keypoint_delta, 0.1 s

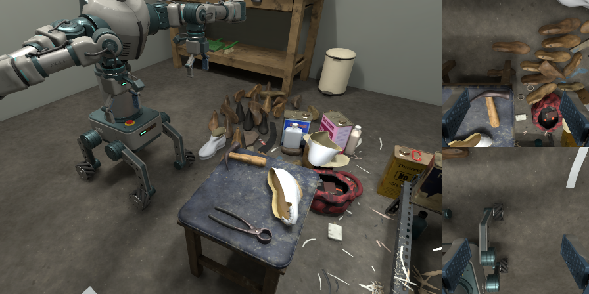R -305 406 724, 0 100 0, -51 0 -86, 96. L -94 387 1031, 0 100 0, 51 0 86, 96. Base. Camera 1063, 0 59 80, 100 1 0

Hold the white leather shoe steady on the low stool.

L500500500 B523442500
